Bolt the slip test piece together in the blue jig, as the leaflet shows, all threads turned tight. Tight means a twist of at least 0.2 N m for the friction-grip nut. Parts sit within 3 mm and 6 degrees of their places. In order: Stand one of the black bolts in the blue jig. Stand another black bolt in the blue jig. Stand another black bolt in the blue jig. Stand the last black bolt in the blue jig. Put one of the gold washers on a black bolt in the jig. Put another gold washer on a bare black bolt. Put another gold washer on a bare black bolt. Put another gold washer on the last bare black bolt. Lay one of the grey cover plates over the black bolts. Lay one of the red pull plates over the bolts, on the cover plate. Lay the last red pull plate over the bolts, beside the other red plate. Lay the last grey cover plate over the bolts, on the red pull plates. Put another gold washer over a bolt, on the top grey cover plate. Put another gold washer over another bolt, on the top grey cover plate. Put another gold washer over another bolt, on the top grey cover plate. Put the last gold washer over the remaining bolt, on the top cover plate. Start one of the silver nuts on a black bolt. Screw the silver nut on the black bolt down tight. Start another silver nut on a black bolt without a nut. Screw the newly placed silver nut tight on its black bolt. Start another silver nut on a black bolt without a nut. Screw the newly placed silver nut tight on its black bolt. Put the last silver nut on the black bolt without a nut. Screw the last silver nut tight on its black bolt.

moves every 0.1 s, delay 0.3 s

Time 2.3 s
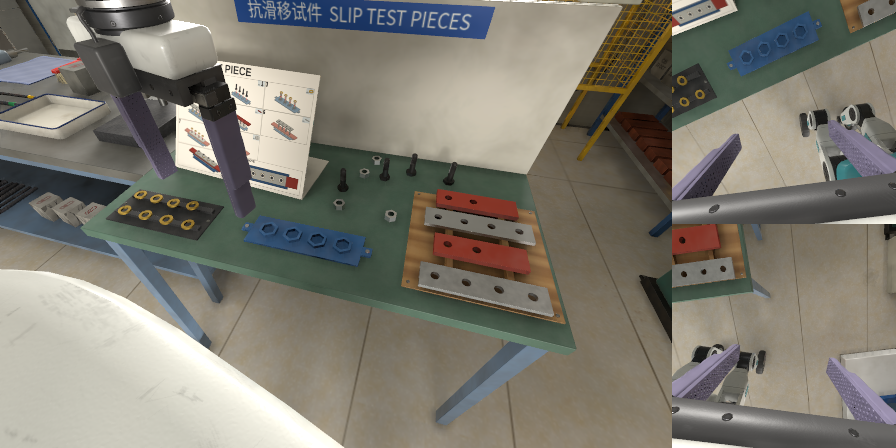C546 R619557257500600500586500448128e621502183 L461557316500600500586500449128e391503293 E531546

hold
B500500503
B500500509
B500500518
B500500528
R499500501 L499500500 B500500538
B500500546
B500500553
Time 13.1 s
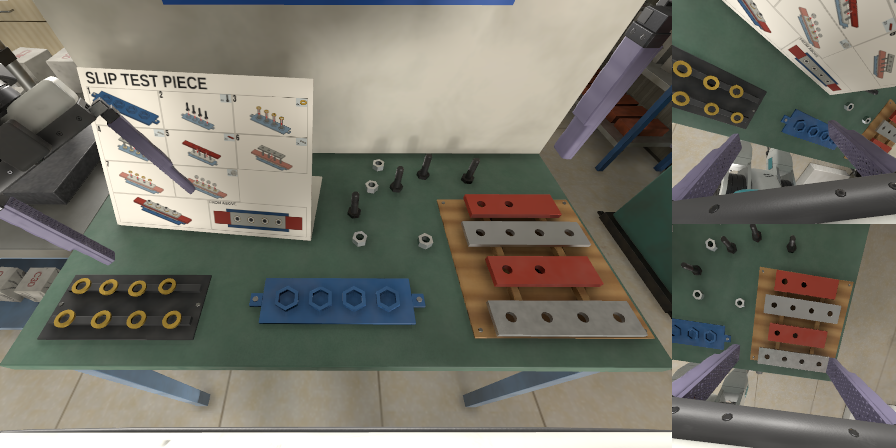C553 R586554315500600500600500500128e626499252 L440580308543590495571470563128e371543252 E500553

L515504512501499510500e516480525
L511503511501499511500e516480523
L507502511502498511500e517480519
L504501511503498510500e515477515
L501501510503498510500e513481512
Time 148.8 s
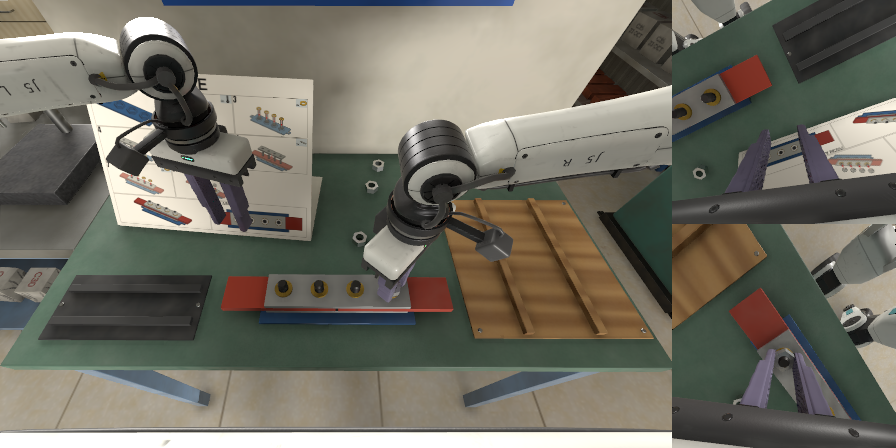C553 R525612298500600500424500435026e598526291 L457600323500600500405500530040e394526283 E500553

R500500500500555500500e501500500
R500500500500549500500
R500500500500542500500
R500500500500534500500
R500500500500528500500
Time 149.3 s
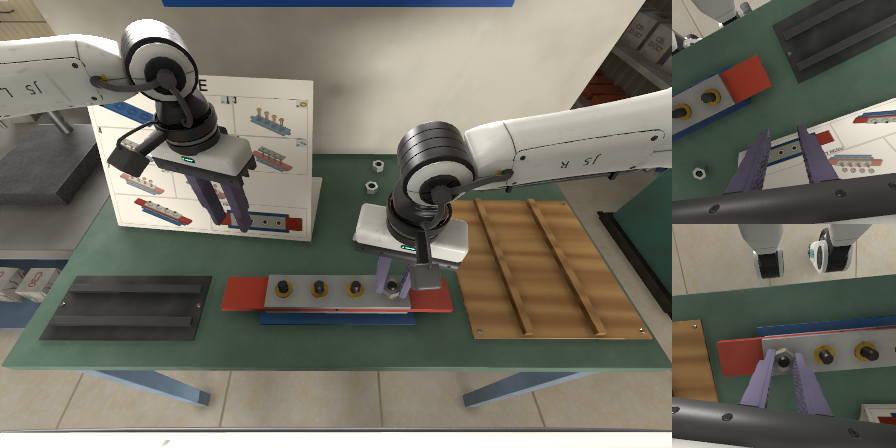C553 R525612298500600500403500523026e598527291 L457600323500600500405500530040e394526283 E500553

R500500500500523500500e499498500
R500500500500519500500
R500500500500511500500
hold
R500500500500502500500
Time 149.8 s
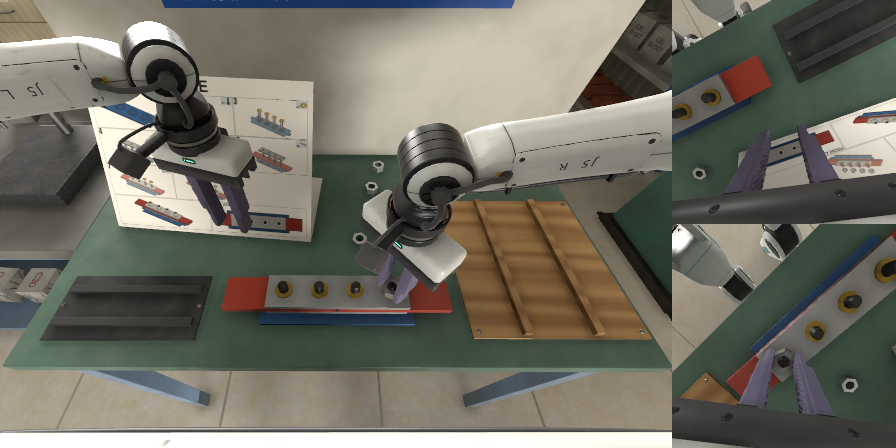C553 R525613298500600500437500578028e598527291 L457601323500600500405500530040e394527283 E500553

hold
R500500500500502500511
hold
hold
hold
R500498500
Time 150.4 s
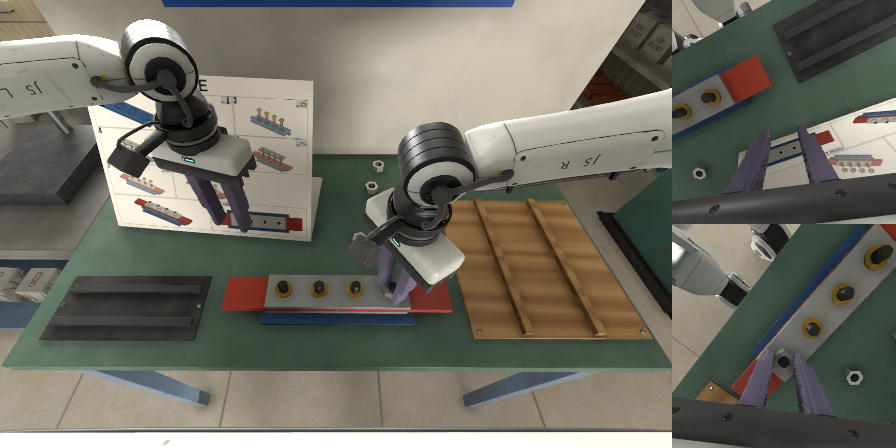C553 R525612298500600500447500585028e598527291 L457600323500600500405500530040e394527283 E500553

R500490500
R500482500500499500500
R502480501500495500500
R506483503500490500500
R512489505500478500500
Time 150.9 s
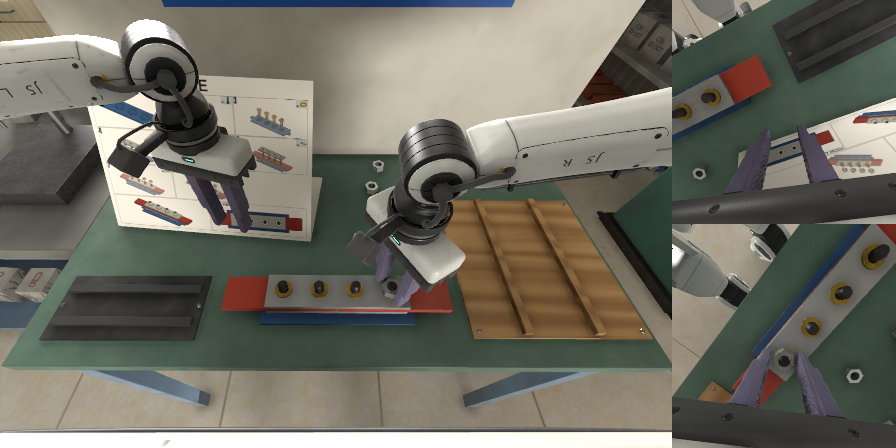C553 R525612298500600500448500586039e598526291 L457600323500600500405500530040e394527283 E500553

R517496507500466500500
R521499509500456500500
R524499511500451500500e520501487
R526498512500449500500e519499486
R526498511500448500500e518500486
